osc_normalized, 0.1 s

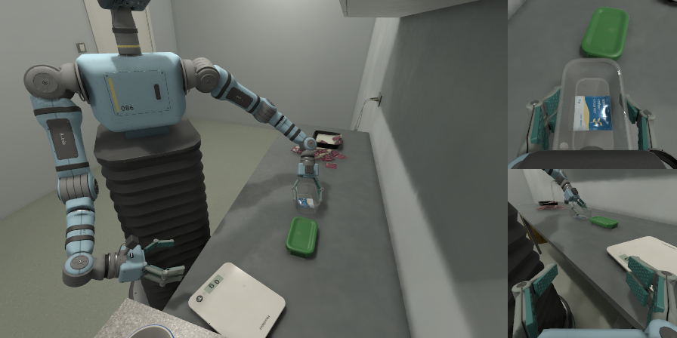R 369 -8 71, -3 94 -34, 100 3 0, 108. L 277 541 41, 56 -32 -77, -50 -87 0, 89. Camera 887 -21 656, -77 39 -51, 44 90 2

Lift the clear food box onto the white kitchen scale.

[0.000, 0.000, 0.000, 0.000, 0.000, 0.000, -0.80, 0.004, 0.010, 0.087, 0.000, 0.000, 0.000, -0.42]
